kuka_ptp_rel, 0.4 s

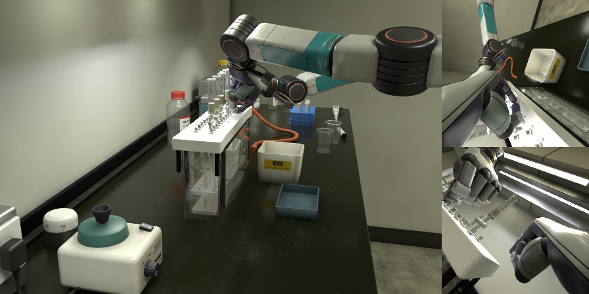R joints 77 37 -91 66 -99 -25 173, 776 -131 221, 82 37 -44, 31 35 88, 0, tips 22 45 80, 18 50 119, 6 37 87, -9 31 78, -20 32 71. L joints 87 8 -72 35 108 -72 -99, 702 -8 191, 42 -12 -90, 36 93 5, 0, tips 18 -39 104, 20 -53 103, 7 -33 74, -8 -29 67, -17 -31 59. Torso joints 473. Camera 496 1062 441, 21 -93 -29, -97 -23 1

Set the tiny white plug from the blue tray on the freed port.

R: PTP_REL {A1 -0.06, A2 0.12, A3 0.09, A4 0.15, A5 0.08, A6 0.03, A7 -0.15}
L: PTP_REL {A1 -0.08, A2 -0.02, A3 0.00, A4 0.22, A5 -0.09, A6 0.12, A7 0.15}
L: SET_thumb({thumb_x 0.7, thumb_y -1.0, thumb_z -0.7})
